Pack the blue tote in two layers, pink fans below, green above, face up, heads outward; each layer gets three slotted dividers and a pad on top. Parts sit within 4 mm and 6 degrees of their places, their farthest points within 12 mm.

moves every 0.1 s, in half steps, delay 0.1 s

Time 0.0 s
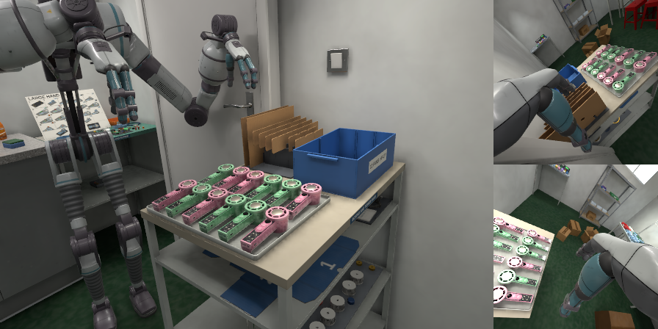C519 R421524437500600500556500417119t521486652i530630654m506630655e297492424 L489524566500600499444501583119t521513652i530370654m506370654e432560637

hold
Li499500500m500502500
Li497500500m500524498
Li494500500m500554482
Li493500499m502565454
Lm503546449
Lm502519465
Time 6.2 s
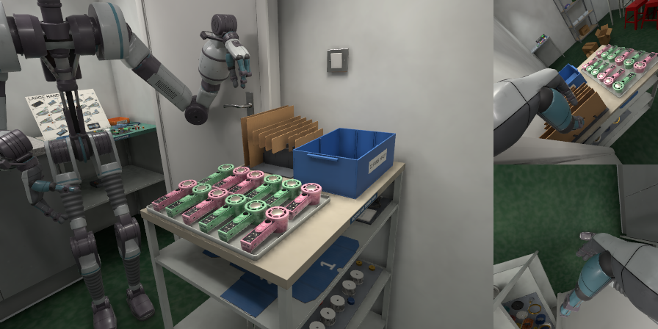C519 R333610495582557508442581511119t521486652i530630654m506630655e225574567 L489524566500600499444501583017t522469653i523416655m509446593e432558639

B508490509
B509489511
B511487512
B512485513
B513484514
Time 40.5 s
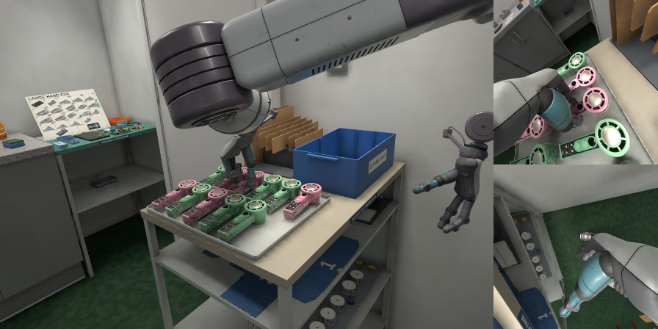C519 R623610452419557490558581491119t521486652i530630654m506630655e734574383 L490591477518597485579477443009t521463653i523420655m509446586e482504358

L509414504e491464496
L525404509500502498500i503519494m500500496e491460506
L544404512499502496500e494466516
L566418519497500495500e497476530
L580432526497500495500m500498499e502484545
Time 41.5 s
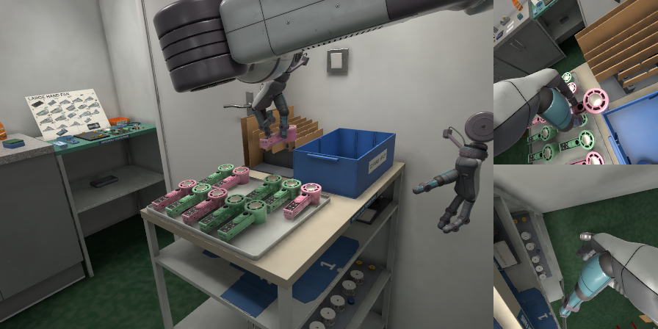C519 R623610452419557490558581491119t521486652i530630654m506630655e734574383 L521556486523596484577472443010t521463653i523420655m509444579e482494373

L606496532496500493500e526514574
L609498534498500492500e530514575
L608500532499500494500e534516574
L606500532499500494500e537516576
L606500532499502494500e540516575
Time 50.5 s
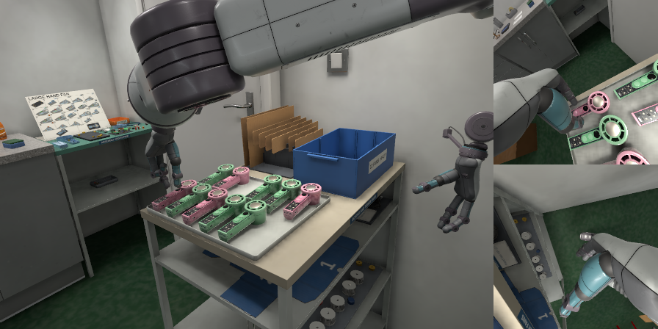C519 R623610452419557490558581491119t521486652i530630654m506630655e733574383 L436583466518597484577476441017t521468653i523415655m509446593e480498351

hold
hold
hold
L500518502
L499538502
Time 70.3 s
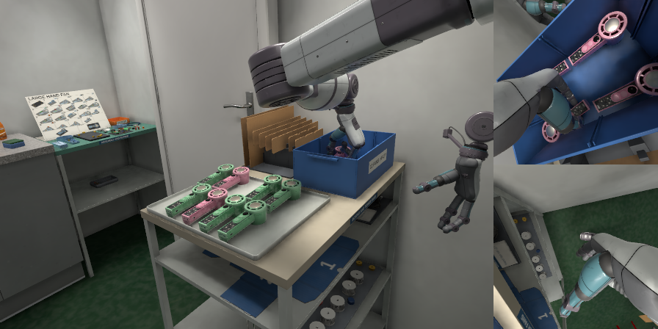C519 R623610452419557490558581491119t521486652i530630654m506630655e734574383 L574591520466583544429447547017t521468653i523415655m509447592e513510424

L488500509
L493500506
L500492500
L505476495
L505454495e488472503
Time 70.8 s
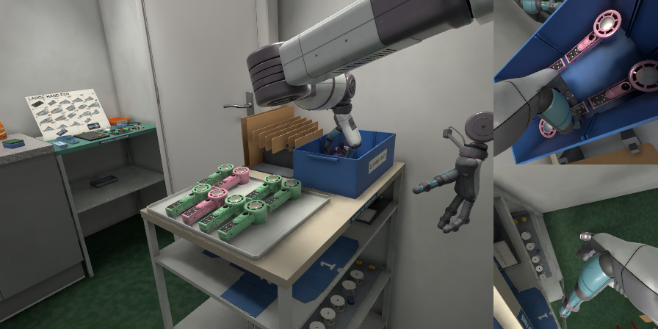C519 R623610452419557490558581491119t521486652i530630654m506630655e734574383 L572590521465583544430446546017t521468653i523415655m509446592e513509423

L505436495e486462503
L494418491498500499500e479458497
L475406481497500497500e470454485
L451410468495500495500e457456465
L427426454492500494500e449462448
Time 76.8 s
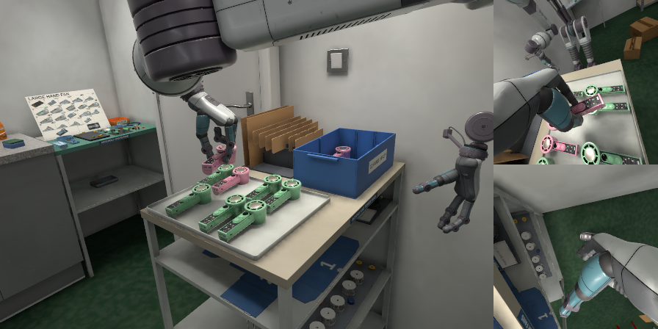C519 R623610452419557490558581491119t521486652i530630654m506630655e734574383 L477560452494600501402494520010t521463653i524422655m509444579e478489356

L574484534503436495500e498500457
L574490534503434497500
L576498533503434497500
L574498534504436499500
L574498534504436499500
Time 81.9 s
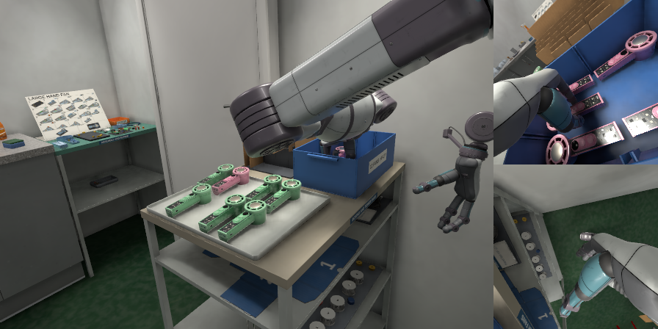C519 R623610452419557490558581491119t521486652i530630654m506630655e734574383 L565593490497600494580499439015t522466653i523419655m509444578e504528397

Lt500501500m500502509
L500496500t500499500i500501499m500502506
L500478500m500501504
L500454500m500500503
L498430500m500500503e488472509
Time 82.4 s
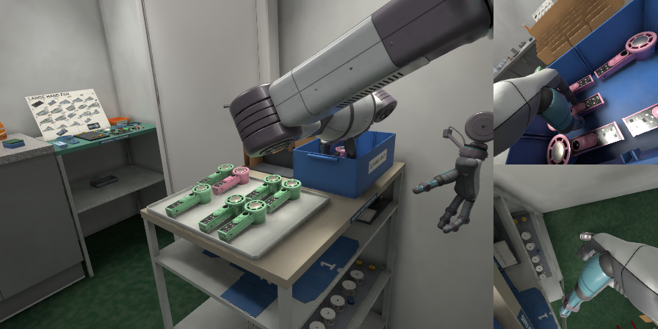C519 R623610452419557490558581491119t521486652i530630654m506630655e734574383 L565591490497600494580499439017t522469653i523416655m509447589e504528397

L492412500m500499502e482460510
L471404499m500499502e472452496
L445406501500500498500e462448478
L416424500e453448458
L399446497500500498500e451452442
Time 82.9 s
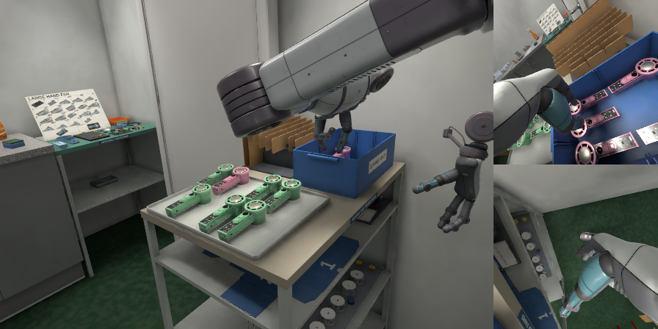C519 R623610452419557490558581491119t521486652i530630654m506630655e734574383 L559568490497600495580499439017t522469653i523416654m509446592e498517396

L387464498501500498500e453458431
L383476499501502498500e458462426
L382488497501502498500e466470426
L380492498e471472429
L380500498501500498500e476478434
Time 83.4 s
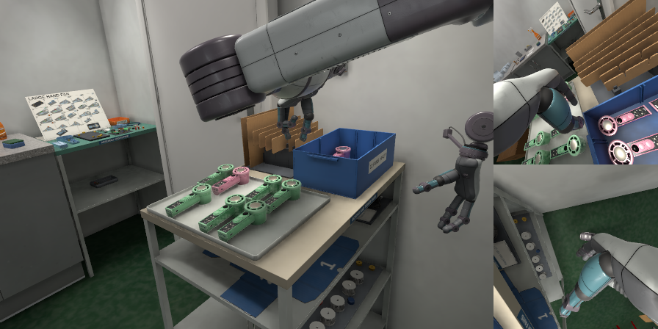C519 R623610452419557490558581491119t521486652i530630654m506630655e734574383 L529559490499600495579498439017t522469653i523416654m509446593e486506379

L382506497503500497500e481482439
L382512497e485486444
L385522499504500499500e491492453
L388538498e495500460
L397552498502500500500e499506469
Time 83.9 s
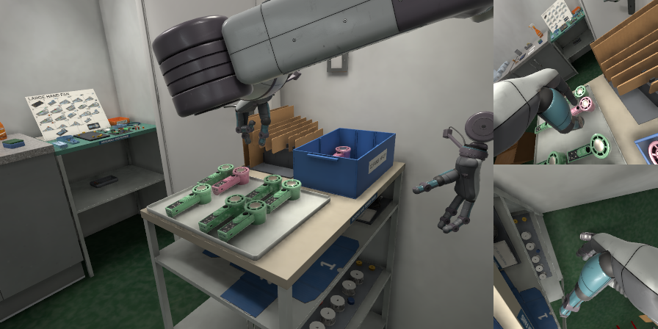C519 R623610452419557490558581491119t521486652i530630654m506630655e734574383 L497562489501600496579497438017t522469653i523416654m509446593e482502363

L421576498501500498500e504520481
L444584499e506526490
L471578501e507528496
L492558500e508524500
L502530501e506514501
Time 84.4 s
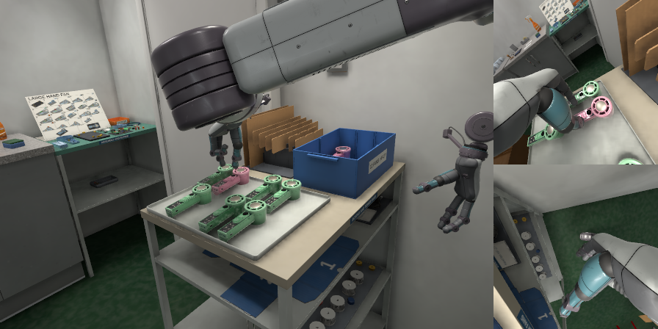C519 R623610452419557490558581491119t521486652i530630654m506630655e734574383 L478580489503600497579495438017t522469653i523416654m509446593e482506359

L504512499e502504500
hold
hold
hold
L500518502502502500500
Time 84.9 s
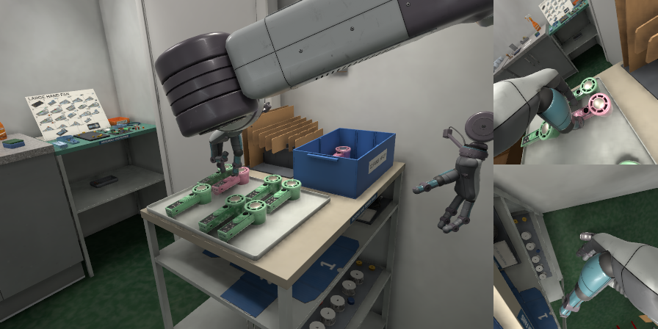C519 R623610452419557490558581491119t521486652i530630654m506630655e734574383 L478584489503600497579496438017t522469653i523416654m509446593e483508359

L502536501
L502544500
L500538500
L500522500
L500508500
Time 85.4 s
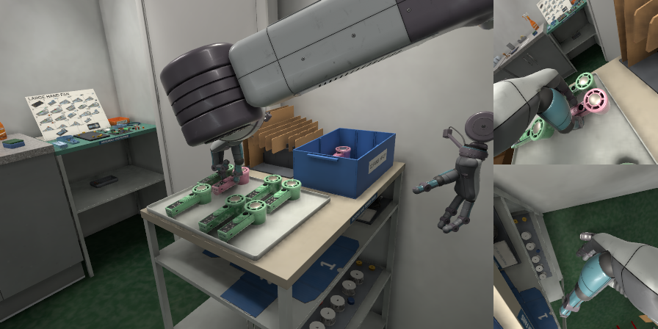C519 R623610452419557490558581491119t521486652i530630654m506630655e734574383 L478592489503600498578497438017t522469653i523416654m509446593e484511360

hold
hold
Lt500498500
Lt499495500i500504500
hold
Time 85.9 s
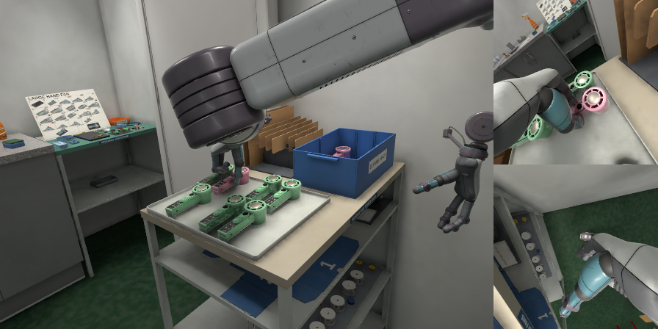C519 R623610452419557490558581491119t521486652i530630654m506630655e734574383 L478593489503600498578497438016t522467653i523416654m509446593e485512360

Lt500495500
Lt500498500i500504500
Lt500497499i500503499
L500500500t501491498i501509498m500500497
Lt501484495i502514496m500501496
L500496500t502483495i503516495m500501496
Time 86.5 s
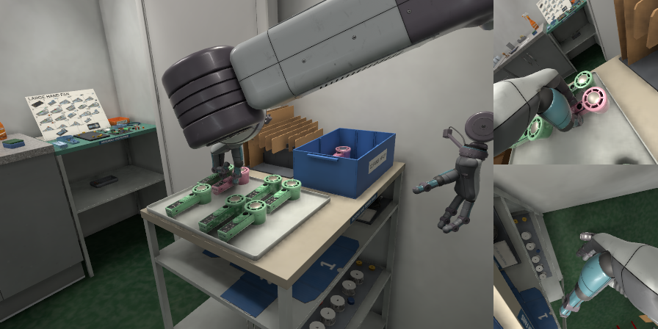C519 R623610452419557490558581491119t521486652i530630654m506630655e734574383 L478593489503600498578497438010t521464653i523420654m509446592e485512360

L500478500t502482495i503516495m500500496
L500456500t502483495m500500496
L502428501m500500496e488466495
L509410504m500500496e485458497
L524396507e486460503
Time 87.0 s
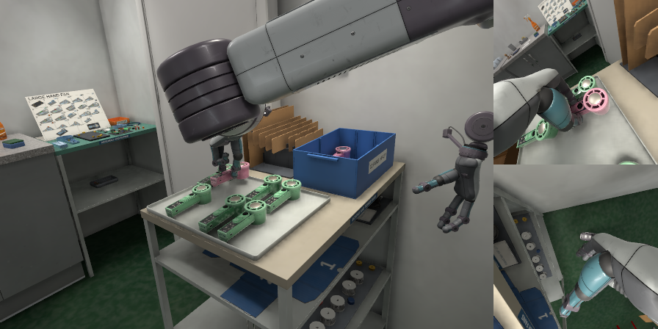C519 R623610452419557490558581491119t521486652i530630654m506630655e734574383 L478584489503600498578497438008t521462653i524420654m509446585e483508359

L542400511m500500496e490468511
L562406518e495474524
L581422522500500500500e500482535
L595442527m500498498e505492546
L603454529501500498500e509498555
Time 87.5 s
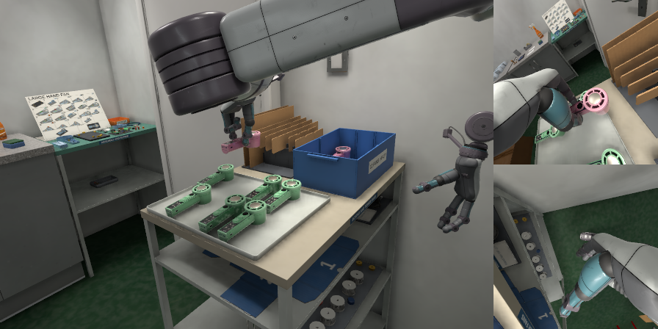C519 R623610452419557490558581491119t521486652i530630654m506630655e734574383 L491559492502600499578498438008t521462653i524420654m509446580e481500363

L610468529e513504563
L612480531e519510570
L612488531500500500500e524514574
L612492531e528516576
L612498531502500500500e533518577
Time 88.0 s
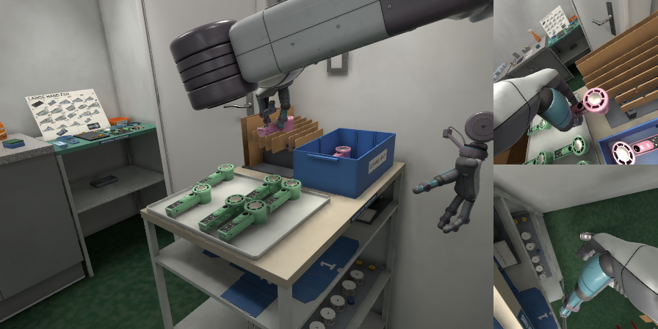C519 R623610452419557490558581491119t521486652i530630654m506630655e733574383 L520551500503600500578498438009t521462653i524420654m509444579e485502380

L612500531e537518578
L612500529501500498500e542518581
L612500529e546518582
L612502529e552520582
L612502531502498500500e558518581
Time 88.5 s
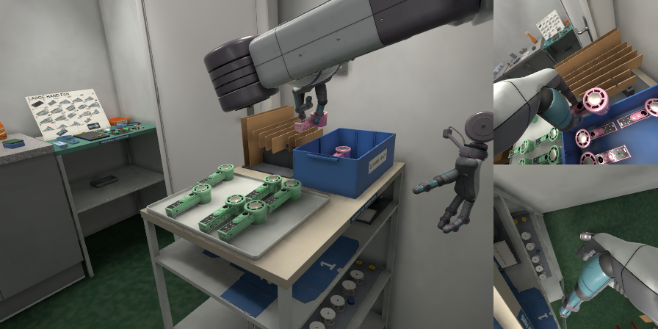C519 R623610452419557490558581491119t521486652i530630654m506630655e733574383 L551551508504600502579498438009t521462653i524420654m509444579e496507401

L612508529e562520578
L609514527502500500500e565520575
L603522527e565524567
L592526523t503484495e562524555
L561534516e545522533
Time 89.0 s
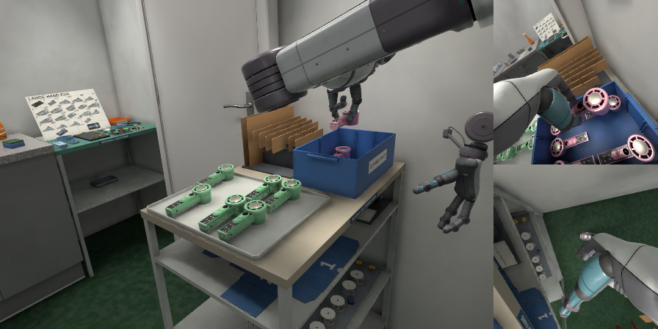C519 R623610452419557490558581491119t521486652i530630654m506630655e733574383 L581554516504600503579499439009t521462653i524420654m509444579e513512422

L533534509502500500500e526518512
L511522502
L501508498
hold
hold
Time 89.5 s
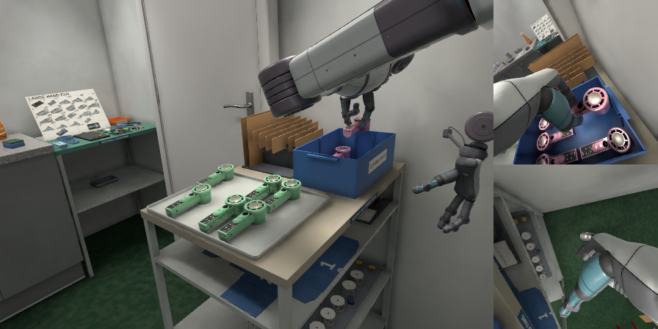C519 R623610452419557490558581491119t521486652i530630654m506630655e734574383 L590561518504600504579499439009t522462653i524420654m509444579e520516427

hold
L500518500503498497500
L500540500507494496500
L500566498e505534485
L500578500e507532486
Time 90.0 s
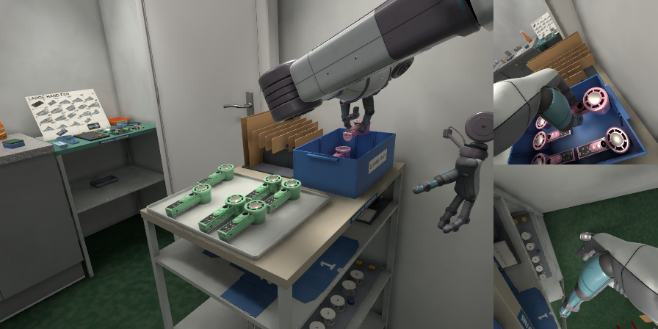C519 R623610452419557490558581491119t521486652i530630654m506630655e734574383 L590565518506600506580499440009t522462653i524420654m509444579e520520425

L500588502e511536485
L502586501e513536485
L502574500e511530487
L502554500e508522490
L500536500e504514493
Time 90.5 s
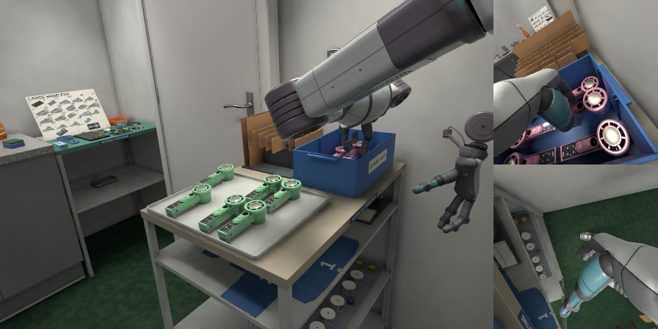C519 R623610452419557490558581491119t521486652i530630654m506630655e734574383 L590587519506600506581499441009t522462653i524420654m509444579e523529421

L500524498
L500512498
hold
hold
L500504500t502492498i501508498
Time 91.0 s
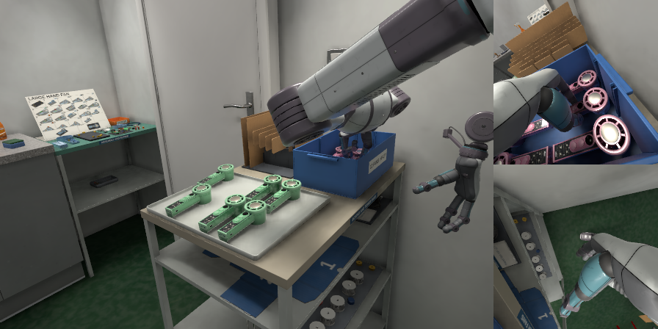C519 R623610452419557490558581491119t521486652i530630654m506630655e734574383 L590593519506600507581500441010t522462653i524420654m509444579e524531420

Lt500501500i500501500
Li500499500
hold
Lt500501500i500499500
hold
Lt500502500i500498500
hold
L500490500
L500474500t500502500i499500500m500501506
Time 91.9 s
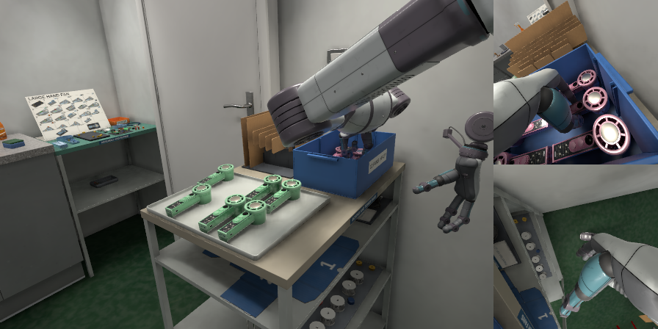C519 R623610452419557490558581491119t521486652i530630654m506630655e734574383 L590593519506600507581499441014t521466653i524417655m509444579e524531420

L500462500i499500500m500500507
L500460500t500502500m500500507e494480508
L500470500i500499500m499500507e494484508
L500484502m499501506
Lm500501505
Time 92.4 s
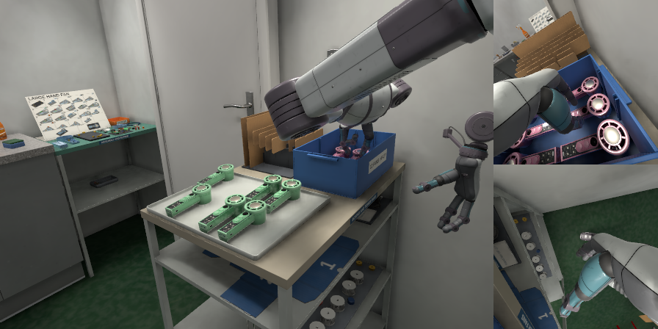C519 R623610452419557490558581491119t521486652i530630654m506630655e734574383 L590585519506600507581500441016t521468653i523416655m509445587e522527421

Lm500500503
hold
L500490500t500498500i500503500
L498468500t500494500i500506500
L487444505500498502500t500491500i501509500
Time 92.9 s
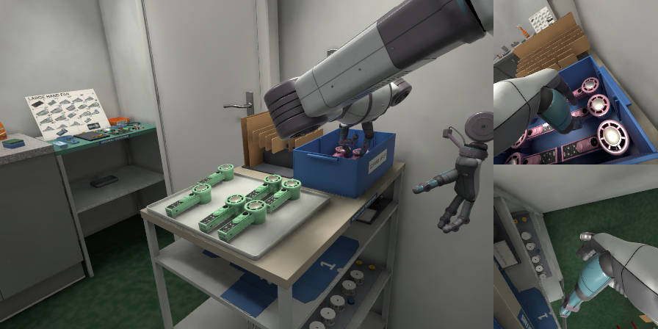C519 R623610452419557490558581491119t521486652i530630654m506630655e734574383 L590584519506600507581499441016t521468653i523416655m508446593e522527422

L468428514501496504500t500490500i501510500e482460512
L447426527501494506500t500499500i500503500e478450511
L423438539502490508500t501494499i501508498m500500497e477454506
L408458545502488508500t500500501i500502500m500500501e478462501
L400474548502488510500t500498501m500500501e480468501
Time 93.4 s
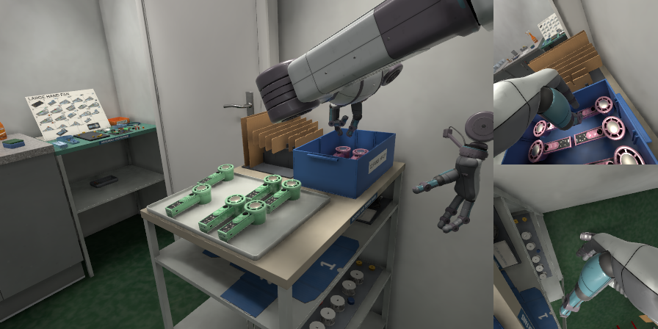C519 R623610452419557490558581491119t521486652i530630654m506630655e734574383 L579566524501600509583504445002t521458653i524427654m508445592e518517424

L400482548502488510500t500499500i500499500e484470502
L406490547502488510500t501490497i502509497m500500497e490476502
L419496540502490510500t500497499i500502500m500500499e495482503
L439500529502494508500t500493498i500505499m500500498e497488503
L463500519503496505500t501489497i502509497m500500496
